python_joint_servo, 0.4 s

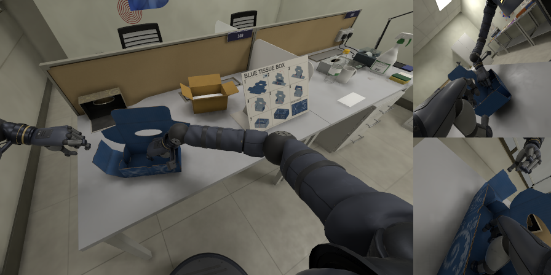R joints 63 12 -83 76 61 -45 -16, 564 87 16, 21 -4 -98, 24 97 1, 48, tips 11 4 124, 14 90 126, 7 44 73, -10 40 65, -21 39 58. L joints 54 44 -34 49 114 -100 -101, 568 336 135, 9 -41 -91, 14 91 -40, 30, tips 16 -16 107, 16 -78 107, 6 -44 74, -9 -40 66, -21 -39 59. Torso joints 646. Base. Head -12 48. Camera 124 -17 607, 66 -14 -74, -21 -98 0
right.servo_j([1.091, 0.216, -1.455, 1.326, 1.066, -0.781, -0.271])
right.gripper.move(0.048)
right.move_thumb(0.011, 0.004, 0.124)
right.move_index(0.014, 0.090, 0.126)
right.move_middle(0.007, 0.044, 0.073)
right.move_ring(-0.010, 0.040, 0.065)
right.move_little(-0.021, 0.039, 0.058)
left.servo_j([0.942, 0.770, -0.598, 0.853, 1.984, -1.743, -1.766])
left.gripper.move(0.030)
left.move_thumb(0.016, -0.016, 0.107)
left.move_index(0.016, -0.078, 0.107)
left.move_middle(0.006, -0.044, 0.074)
left.move_ring(-0.009, -0.040, 0.066)
left.move_little(-0.021, -0.039, 0.059)
torso.move(0.646)
base.move(0.000, 0.000, 0.000)
head.move(-0.215, 0.837)

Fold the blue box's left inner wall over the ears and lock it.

right.servo_j([1.079, 0.206, -1.465, 1.294, 1.077, -0.777, -0.290])
right.gripper.move(0.052)
right.move_thumb(0.015, 0.002, 0.124)
right.move_index(0.015, 0.092, 0.126)
right.move_little(-0.021, 0.040, 0.058)
left.servo_j([0.965, 0.693, -0.618, 0.601, 1.924, -1.778, -1.963])
left.move_middle(0.006, -0.044, 0.073)
head.move(-0.217, 0.837)
